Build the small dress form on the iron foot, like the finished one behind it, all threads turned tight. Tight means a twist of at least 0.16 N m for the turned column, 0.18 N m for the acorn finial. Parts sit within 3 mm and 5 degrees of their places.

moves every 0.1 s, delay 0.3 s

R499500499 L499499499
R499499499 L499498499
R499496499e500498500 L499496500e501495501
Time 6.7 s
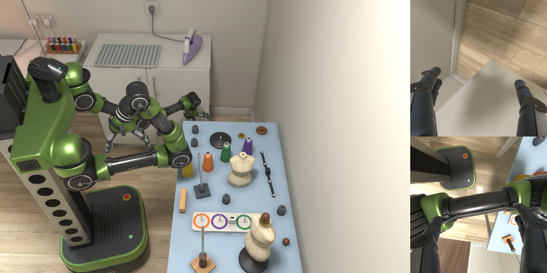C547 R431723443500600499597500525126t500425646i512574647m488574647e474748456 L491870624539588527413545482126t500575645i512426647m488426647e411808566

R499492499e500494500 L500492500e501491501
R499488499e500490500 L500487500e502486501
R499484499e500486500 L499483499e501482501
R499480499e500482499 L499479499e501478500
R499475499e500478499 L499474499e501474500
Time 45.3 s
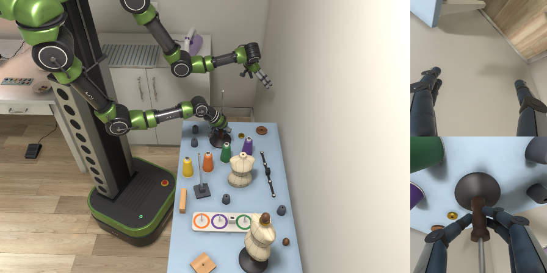C547 R521781519521591536416498554015t500483645i512514646m488515646e412727481 L575765597547588503449524583126t500575645i512426647m488426647e472723573

R498498504499577498500
R499498504498576499500
R500498504498572499500
R500497503498559499500t500516494m500487495
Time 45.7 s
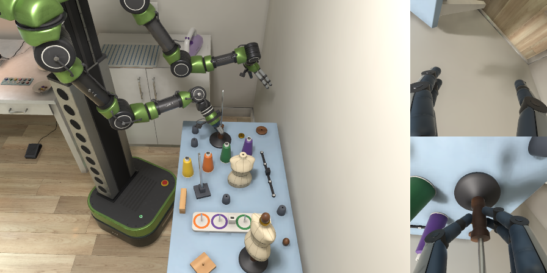C547 R520781519539591516466498594015t500483645i512514646m488515646e414725487 L575765597547588503449524583126t500575645i512426647m488426647e472723573

R500497502498541500500t500515494i500490496
R500497500499522500500t500507497i500495498m500494498
R500497499500506500500t500500499i500500501m500501500
R499498498500487500500t500499500i500502500m500502500
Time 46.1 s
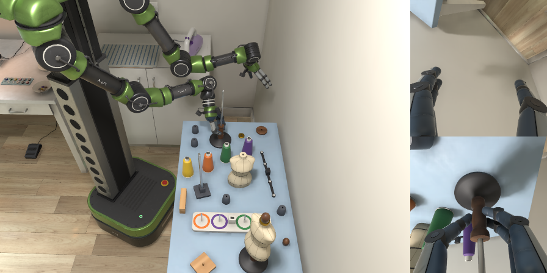C547 R520781520539591485537499593015t500482645i512514646m488515646e430713500 L575765597547588503449524583126t500575645i512426647m488426647e472723573

R499498497500466500500t500498500i500503500m500503500
R498499495500448500500t500497500i500504499m500504500
R497499494500435500500t500495500i500506500m500506500
R498498494499428500500t500495500m500505500
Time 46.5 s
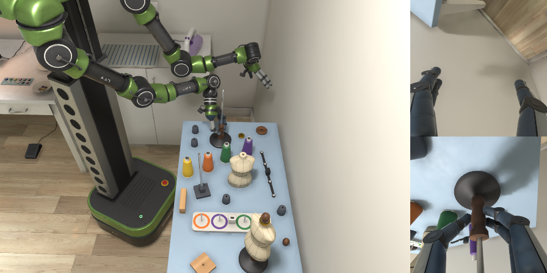C547 R521781520539591485537500593020t500480645i512517646m488517646e432711501 L575765597547588503449524583126t500575645i512426647m488426647e472723573

R498498494499424499500t500498500i500504500m500504500
R499498495499425499500i500502500
R500499495500429499500
R502498496500434498500t500506500i500496500m500495500
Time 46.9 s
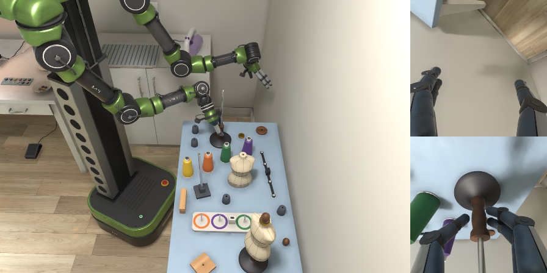C547 R521781519539591512475498597030t500475645i512522646m488522646e420722492 L575765597547588503449524583126t500575645i512426647m488426647e472723573

R503498496501441498500t500510500i500491500m500495500
R503498497501451497500t500504500i500496500
R503498497501465498500t500498500i500496500m500495500
Ri500497500
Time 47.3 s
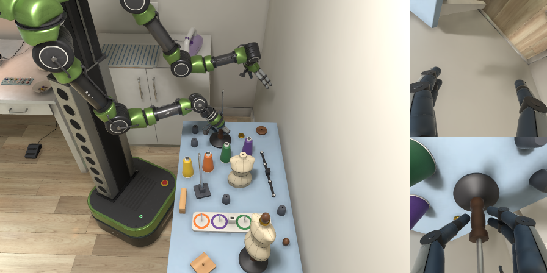C547 R520781519520591536415498553026t500478645i512521646m488522646e412727482 L575765597547588503449524583126t500575645i512426647m488426647e472723573

R500498499500493499500t500502500i500500501m500499500
R498499500500508499500t500509498i500496499m500495498
R497499500500524500500t500517494i500490496m500490496
R496500501500539500500t500520491i500485493m500485493
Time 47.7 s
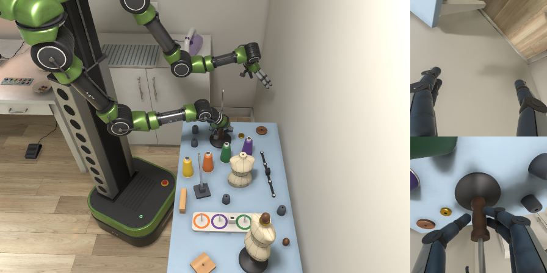C547 R521781519507591542402499518022t500478645i512517647m488518647e415726479 L575765597547588503449524583126t500575645i512426647m488426647e472723573

R495499501500551500500i500487494
R495498502500560499500t500519492i500487495m500485494
R496498503499568498500
R497498503499573498500
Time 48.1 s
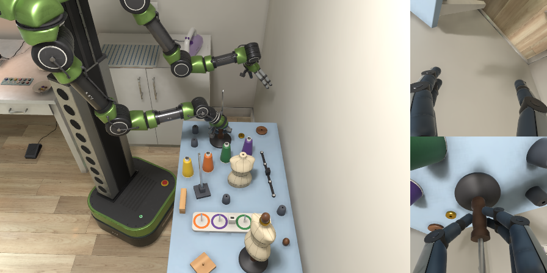C547 R521781519519591537413498549015t500483644i512514645m488516646e412727481 L575765597547588503449524583126t500575645i512426647m488426647e472723573

R498498504499576498500
R499498504499577498500
R500497504498574499500
R501497504498566499500
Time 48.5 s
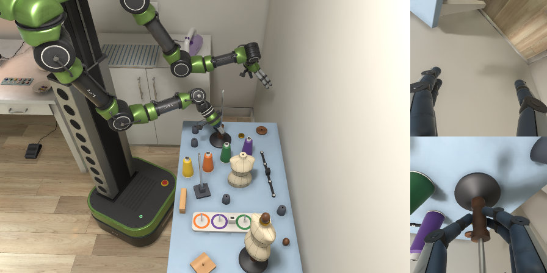C547 R520781519539591515468498595015t500483644i512514645m488516646e416724489 L575765597547588503449524583126t500575645i512426647m488426647e472723573

R501497502498549500500
R500497501499531500500
R499497499499516500500
hold
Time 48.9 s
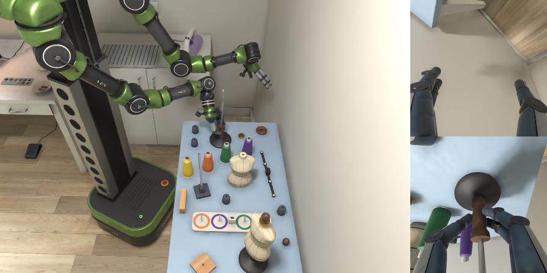C547 R520781520539591484538499592015t500483644i512514645m488516646e433711502 L575765597547588503449524583126t500575645i512426647m488426647e472723573

hold
hold
hold
R499497499500497500500t500512495i500491497m500490496
